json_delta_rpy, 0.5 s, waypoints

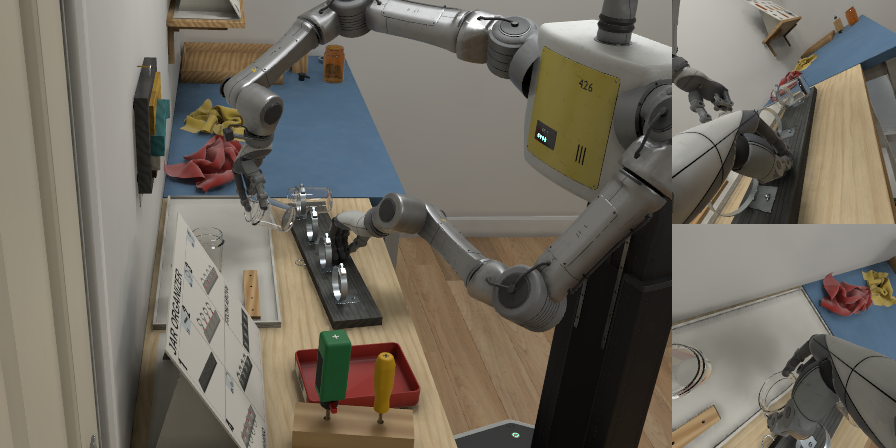R 588 -434 120, -7 44 -90, 9 -89 -44, 39, tips 12 12 134, 17 86 135, 7 49 68, -11 47 60. L 416 -306 33, 9 -25 -96, -31 91 -27, 0, tips 19 -55 131, 24 -62 136, 6 -48 131, -11 -55 131. Camera 1207 1177 968, -41 -79 -46, -90 43 6

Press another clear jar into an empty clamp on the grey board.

{"right": {"position": {"x": -7.5, "y": 3.3, "z": -20.0}, "rotation": {"roll": -3.0, "pitch": 10.8, "yaw": -5.2}, "grip": 0.23, "thumb": {"thumb_x": -1.0, "thumb_y": 31.8, "thumb_z": -6.0}, "index": {"index_x": 1.9, "index_y": -30.0, "index_z": -7.3}, "middle": {"middle_x": 0.0, "middle_y": -0.5, "middle_z": 0.4}, "ring": {"ring_x": 0.0, "ring_y": -0.7, "ring_z": 0.4}}, "left": {"position": {"x": 1.0, "y": 0.8, "z": -5.0}, "rotation": {"roll": 0.5, "pitch": 0.0, "yaw": 0.1}, "thumb": {"thumb_x": 1.7, "thumb_y": -20.6, "thumb_z": -11.1}, "index": {"index_x": -2.7, "index_y": 20.0, "index_z": -8.4}, "middle": {"middle_x": 0.0, "middle_y": 0.9, "middle_z": -0.2}}}
